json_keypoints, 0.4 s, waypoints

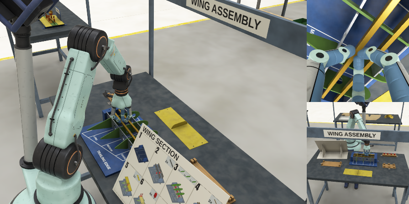R 322 292 90, -3 1 -100, 100 3 -3, 2, tips 0 -13 146, 4 5 145, -6 5 144. Base. Camera -125 -775 939, 42 73 -54, 87 -50 1
{"arm": {"points": [326.0, 291.4, 209.5, 311.4, 292.0, 89.8, 333.6, 292.8, 89.2], "thumb": [0.0, -13.0, 145.7], "index": [4.4, 5.0, 145.3], "middle": [-5.8, 5.0, 143.9]}, "base": [0.0, 0.0, 0.000]}

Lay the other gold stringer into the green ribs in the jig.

{"arm": {"points": [326.3, 293.6, 203.1, 303.6, 289.4, 83.9, 340.9, 290.5, 82.6], "thumb": [0.0, 9.3, 132.2], "index": [-19.1, -11.8, 124.9], "middle": [16.3, -8.9, 126.1]}, "base": [0.0, -0.1, 0.000]}
